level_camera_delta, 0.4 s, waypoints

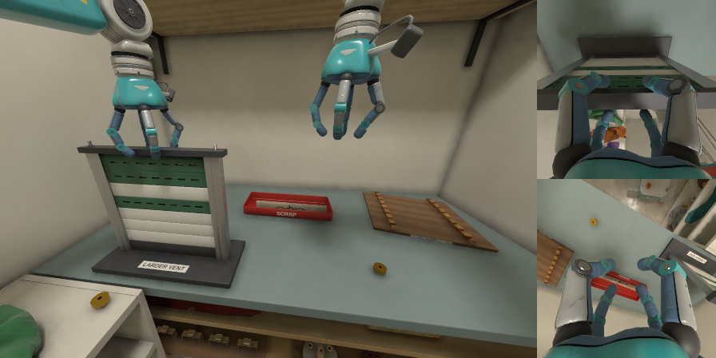R 127 33 326, -1 100 0, -89 -1 45, 44, tips 0 -29 123, 29 0 123, 0 29 123, -29 0 123. L -238 74 365, 0 100 0, 80 0 60, 61, tips 0 38 123, 37 0 122, 0 -37 123, -38 0 123. Base. Head -12 21. Camera 362, 0 36 93, 100 0 0

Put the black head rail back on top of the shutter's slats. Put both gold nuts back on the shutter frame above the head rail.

R570510490500499500501t500499500i500500500m500500500r500500500 L490460490500500501490t500496500i496500501m500504500r505500500 B500500500 E499500
